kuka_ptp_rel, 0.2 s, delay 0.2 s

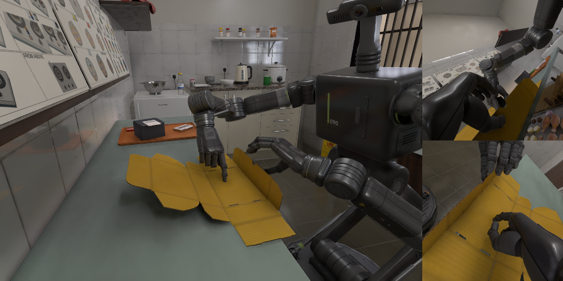R joints 80 30 -61 86 91 -83 -39, 529 -82 838, 0 -11 -99, 0 99 -11, 0, tips 33 78 94, 27 112 120, 5 40 64, -10 38 59, -22 38 55. L joints 18 31 -20 131 74 -33 -42, 431 26 900, 54 -66 -53, -13 55 -82, 47, tips 17 -15 125, 21 -77 126, 4 -76 125, -12 -77 122, -27 -79 110. Torso joints 183. Base. Camera 745 561 1169, -29 -90 -33, -95 31 -1

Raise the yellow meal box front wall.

R: PTP_REL {A1 0.00, A2 0.02, A3 0.01, A4 0.07, A5 -0.01, A6 0.00, A7 0.04}
R: SET_index({index_x 0.4, index_y -1.0, index_z 0.7})
L: PTP_REL {A1 0.99, A2 -0.97, A3 -0.31, A4 -3.96, A5 5.59, A6 0.74, A7 -5.00}
L: GRIP(40.2)
L: SET_thumb({thumb_x -0.8, thumb_y -0.9, thumb_z -0.3})
